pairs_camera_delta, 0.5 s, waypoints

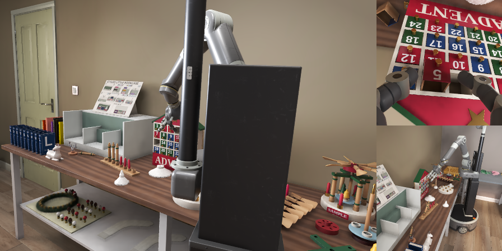R -41 23 1344, 18 72 67, -92 -11 37, 57, tips 0 -43 176, 30 120 161, 0 37 178, -30 124 157. Base. Camera 517, 5 -99 -16

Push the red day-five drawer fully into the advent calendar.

position x=-29 y=+3 z=+7 rotation rx=-0.3 ry=-2.1 rz=-0.5 grip=-4 thumb thumb_x=+0 thumb_y=+3 thumb_z=+0 index index_x=+0 index_y=+4 index_z=-4 middle middle_x=+0 middle_y=+1 middle_z=+0 ring ring_x=+0 ring_y=+0 ring_z=+0 | base forward=+0 left=+0 turn_left=+0.0
